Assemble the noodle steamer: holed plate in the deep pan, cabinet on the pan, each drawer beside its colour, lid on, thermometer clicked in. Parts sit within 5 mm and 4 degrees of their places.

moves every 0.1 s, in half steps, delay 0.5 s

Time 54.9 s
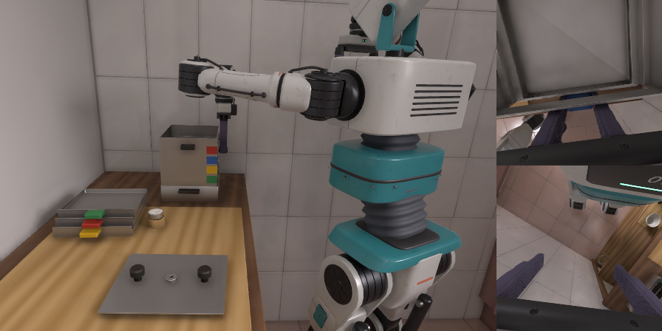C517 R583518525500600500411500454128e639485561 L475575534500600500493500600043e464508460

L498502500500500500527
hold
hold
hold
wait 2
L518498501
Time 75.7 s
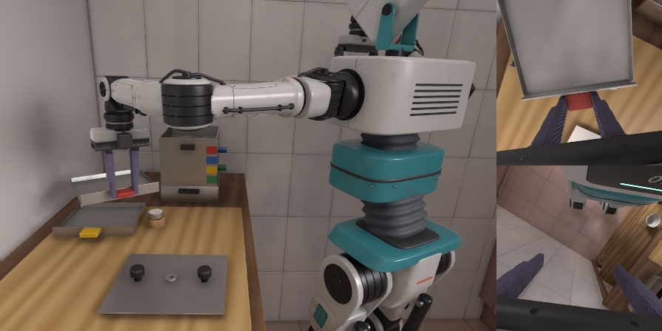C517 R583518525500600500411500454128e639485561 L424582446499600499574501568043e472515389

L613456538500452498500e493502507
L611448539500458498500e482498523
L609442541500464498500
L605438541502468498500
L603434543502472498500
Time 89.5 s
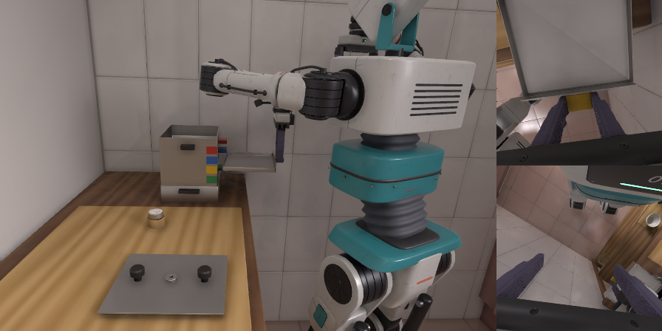C517 R583518525500600500411500454128e639485561 L527581533501600500502500600043e474509479

L470498500
L468498493
L475498488
L476498494500498502500
L472498504500496502500
L459500511500490502500
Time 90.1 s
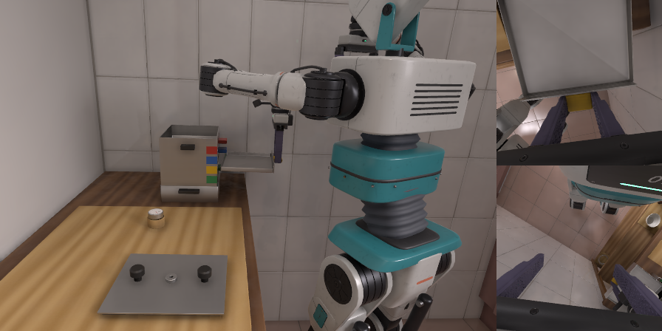C517 R583518525500600500411500454128e639485561 L523582534501600500502500600043e473509478

L447502514500488502500
L433502514500488502500e490494481
L421502511500490502500
L413500505
L412502497
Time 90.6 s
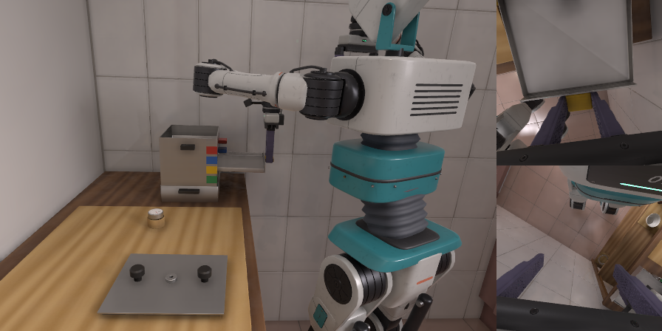C517 R583518525500600500411500454128e639485561 L515582534501600500500500600043e470509473

L418502495
L432502496
L460500499
L486500499
hold
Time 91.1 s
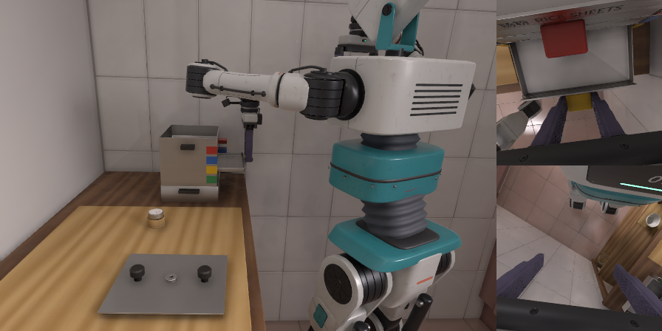C517 R583518525500600500411500454128e639485561 L494583535501600500493500600043e466510465

hold
L500498500500500500519
hold
hold
L502500500
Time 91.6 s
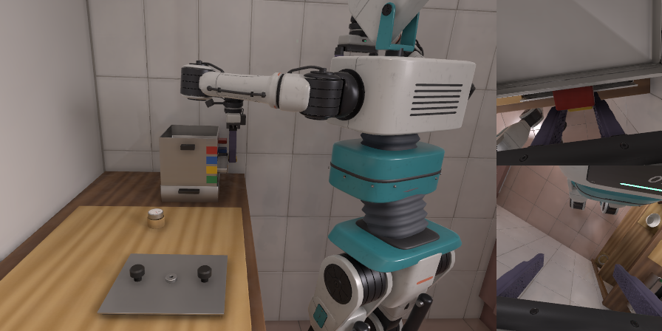C517 R583518525500600500411500454128e639485561 L484583535500600500493500600043e464510462

hold
hold
L498500500
L486500501500500504500
L474498500500502506500
L464498499499502508500
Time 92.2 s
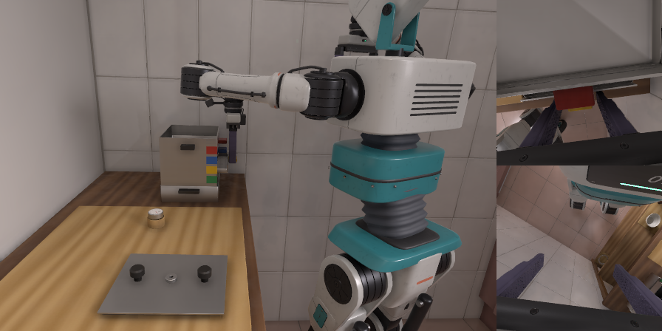C517 R583518525500600500411500454128e639485561 L484583535501600500493500600062e464510462

L456498498499500508500
L462500497500498506500
L476500496500500504500
L488500499
hold
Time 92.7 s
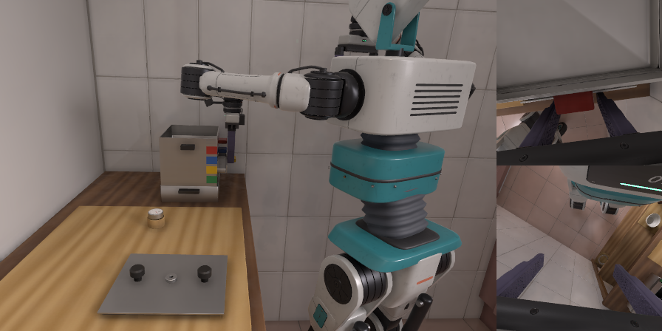C517 R583518525500600500411500454128e639485561 L481583535498600500494500600062e464510462

hold
hold
L528500500
L560498499500498502500
L582496475500486502500
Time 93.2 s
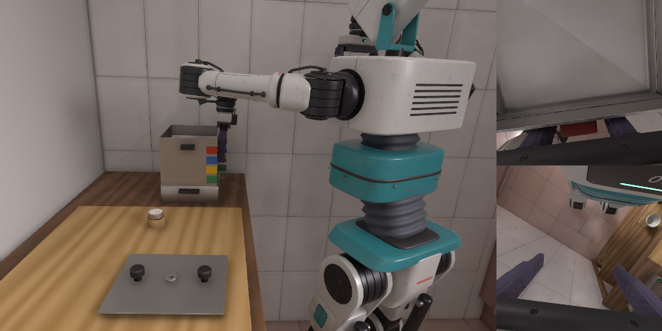C517 R583518525500600500411500454128e639485561 L474583534494600500494500600062e464510461

L581496441500472502500e494488481
L556500406498464502500
L530502384498460502500
L506506374498460502500
L489506373498460502500
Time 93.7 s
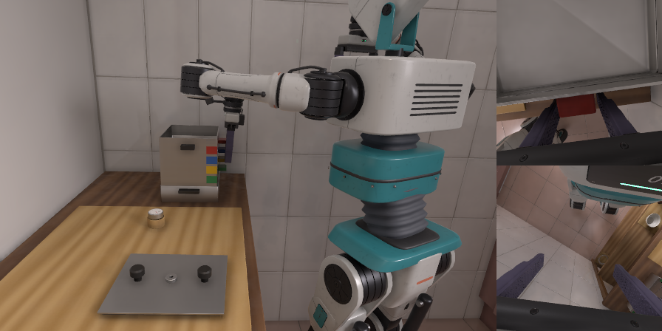C517 R583518525500600500411500454128e639485561 L482582534493600500492500600062e464510462

L468506375496462502500
L452508378496464502500
L441510385496466502500
L435508388496466502500
L433508390496468502500
